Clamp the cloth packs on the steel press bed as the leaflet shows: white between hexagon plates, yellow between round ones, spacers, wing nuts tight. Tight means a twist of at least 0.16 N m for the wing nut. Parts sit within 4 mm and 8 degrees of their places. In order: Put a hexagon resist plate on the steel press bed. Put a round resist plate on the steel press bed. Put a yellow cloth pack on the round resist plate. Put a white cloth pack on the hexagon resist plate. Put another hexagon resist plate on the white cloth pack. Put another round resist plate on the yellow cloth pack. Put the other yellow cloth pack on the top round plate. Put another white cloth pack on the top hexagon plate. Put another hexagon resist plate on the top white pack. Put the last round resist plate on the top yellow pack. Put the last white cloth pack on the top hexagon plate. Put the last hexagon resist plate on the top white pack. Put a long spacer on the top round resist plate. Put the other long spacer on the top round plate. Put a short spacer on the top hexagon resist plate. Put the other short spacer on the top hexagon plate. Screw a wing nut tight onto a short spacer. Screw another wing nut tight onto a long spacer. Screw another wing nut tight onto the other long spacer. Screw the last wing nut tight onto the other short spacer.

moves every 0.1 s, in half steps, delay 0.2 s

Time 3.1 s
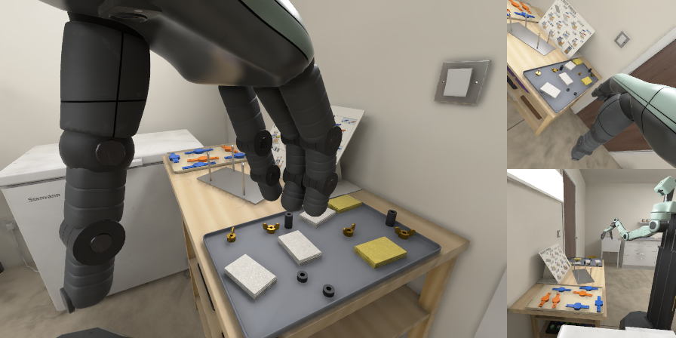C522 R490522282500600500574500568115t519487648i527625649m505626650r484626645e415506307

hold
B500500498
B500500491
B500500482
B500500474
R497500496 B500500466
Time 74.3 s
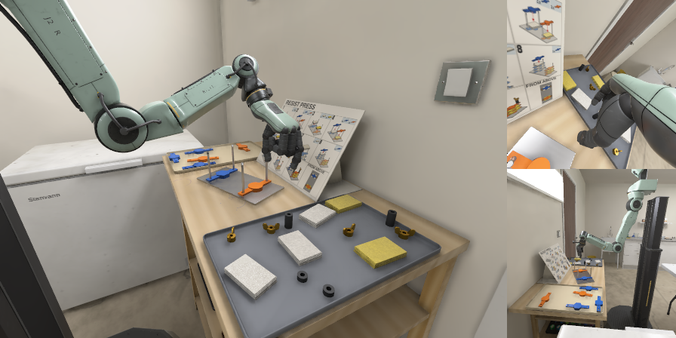C522 R518558406497600498573501432045t519512648i519600650m508553589r487548580e425526382

R579526404501524496500
R577524401500524498500
R579524402499522496500
R579524404499522496500
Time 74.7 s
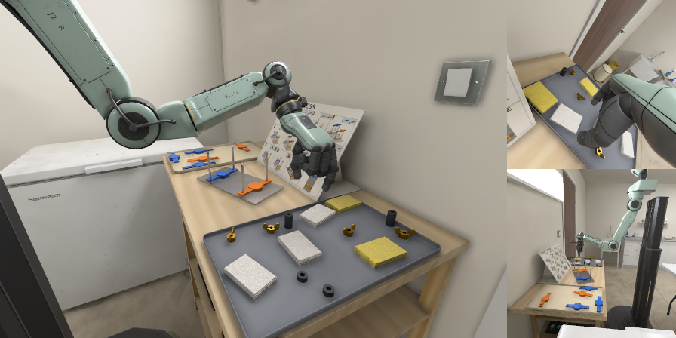C522 R536563385497600500561501420045t519512648i519600650m508553589r487548580e436523379

R577524403499522496500
R571526410499520496500
R561528423500518498500
R541530447500514498500
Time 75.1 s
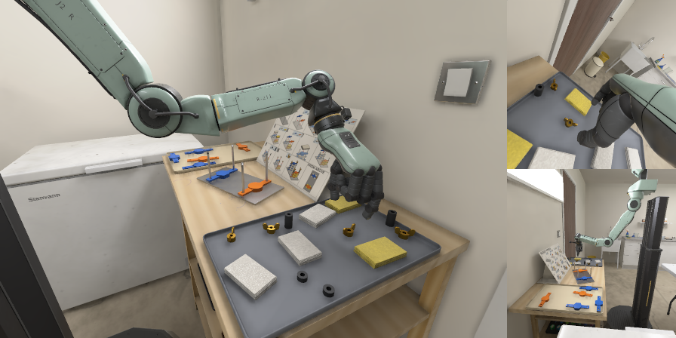C522 R553569364498600500546501411045t519512648i519600650m508553589r487548580e451515374

R519532475499510496500
R506526493
R500512500498502498500
hold
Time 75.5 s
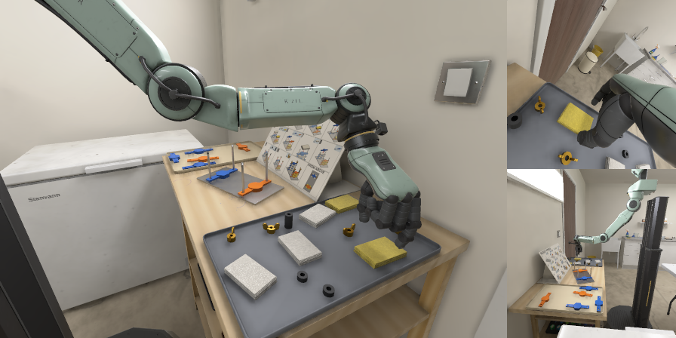C522 R563575352499600501536501407045t519512648i519600650m508553589r487548580e463507371

R500502500
hold
hold
hold
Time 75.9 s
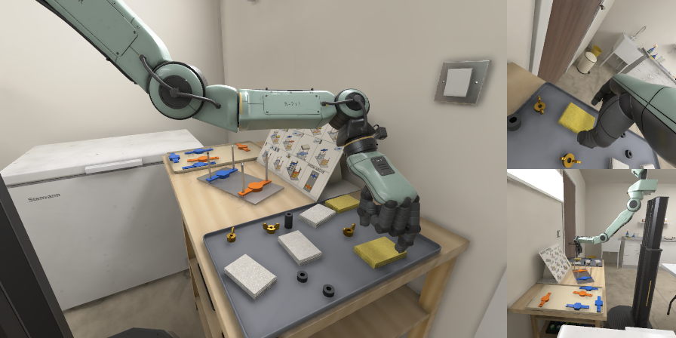C522 R563577352500600500536500407045t519512648i519600650m508553589r487548580e463507371

R500510510
R500522518500498500500
R500522518
R500516512
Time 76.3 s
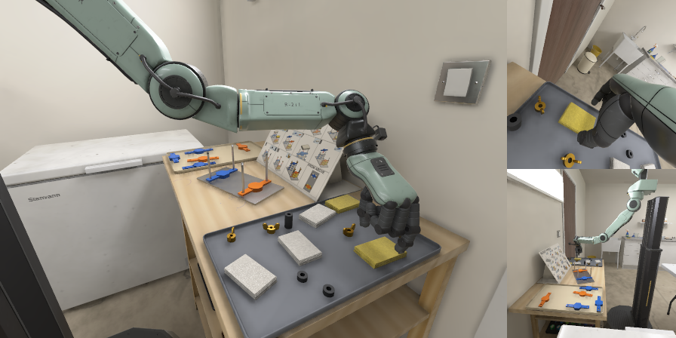C522 R563578352500600500535500407045t519512648i519600650m508553589r487548580e463507371

R501516506
R500518502
R500514500
R500508500
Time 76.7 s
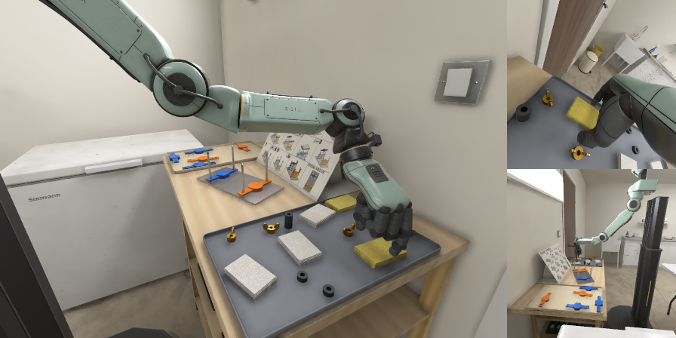C522 R563582355500600500536500407045t519512648i519600650m508553589r487548580e464506373

R497504504
R496502509
R493502513i501500500
R494500511i501499500
